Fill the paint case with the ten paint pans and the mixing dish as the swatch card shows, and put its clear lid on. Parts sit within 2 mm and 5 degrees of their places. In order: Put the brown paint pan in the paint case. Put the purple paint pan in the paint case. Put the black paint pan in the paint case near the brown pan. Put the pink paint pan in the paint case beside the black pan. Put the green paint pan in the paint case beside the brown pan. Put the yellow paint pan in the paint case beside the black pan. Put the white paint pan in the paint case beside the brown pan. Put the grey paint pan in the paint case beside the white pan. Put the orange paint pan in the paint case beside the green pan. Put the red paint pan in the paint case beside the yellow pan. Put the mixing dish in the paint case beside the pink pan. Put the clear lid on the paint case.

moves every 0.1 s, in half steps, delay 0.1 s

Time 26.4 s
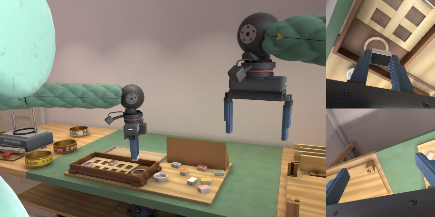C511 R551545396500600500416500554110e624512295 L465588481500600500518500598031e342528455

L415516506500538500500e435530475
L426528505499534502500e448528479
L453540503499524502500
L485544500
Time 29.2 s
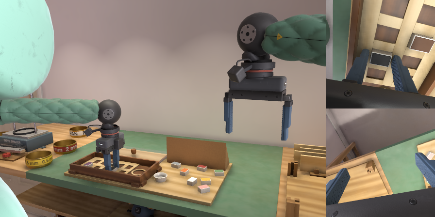C511 R551545396500600500416500554110e624512295 L450601483500600500541500591040e329536450

L501490498
L501464496
L510440493500496500492e515476504
L542440479500486500500e541466516
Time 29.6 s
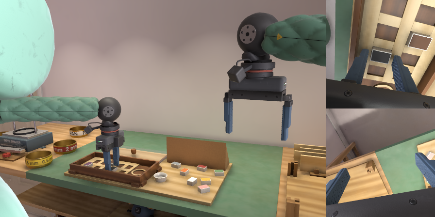C511 R551545396500600500416500554110e624512295 L451595482500600500540500592032e329534450

L575456464500476500500e570466531
L595476455500472500500e589464537
L597488453500472500500
L598494451500472500500
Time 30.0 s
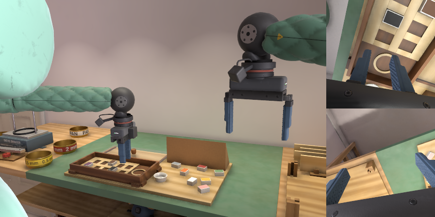C511 R551545396500600500416500554110e624512295 L469590474500600500522500597032e344526456

L600496450500472500500e603474532
L600496450500474500500e606474529
L600496450501474498500e605478525
L600498450501472498500e608482521
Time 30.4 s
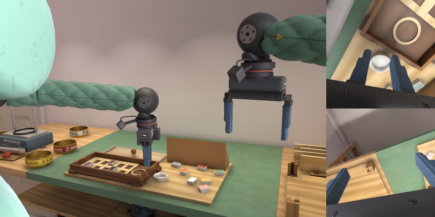C511 R551545396500600500416500554110e624511295 L493590463500600500500500600032e364520461

L597498453500472500500e610480516
L597496453500472500500e613482512
L597498453501472498500e612486508
L598502451501472498500e615490505
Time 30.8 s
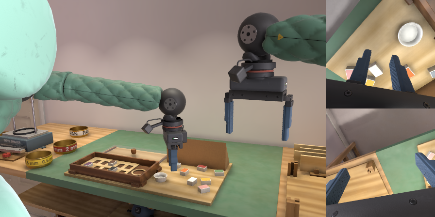C511 R551545396500600500416500554110e624511295 L511590455500600500482500598032e386515463

L593506454500474500500e610494501
L578516462500476500500e596504501
L558526471501482498500e575512501
L530520484501490498500
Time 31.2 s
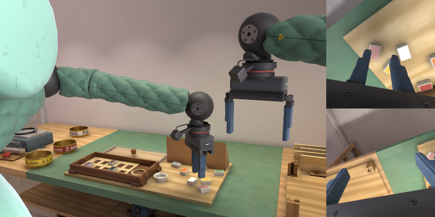C511 R552545395500600500416500554110e624511295 L528594447499600500465500594032e405514463

L508506494
hold
hold
hold
